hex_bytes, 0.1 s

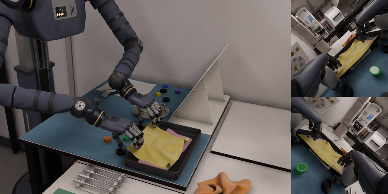R -37 626 973, 40 91 -10, 90 -41 -12, 42, tips 15 19 124, 21 75 126, 4 75 125, -13 76 121, -28 77 109. L 27 629 1126, 35 91 -22, -71 41 57, 41, tips 15 -19 124, 21 -75 125, 4 -75 125, -13 -76 121, -28 -77 109. Base. Camera 670, 1 41 91, 100 -2 0

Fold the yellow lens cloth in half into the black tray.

7FE81180B8008008009118008008008008008008008008008008008008008008007FB7EF807800800800924800800800800800800800800800800800800800800800800800800
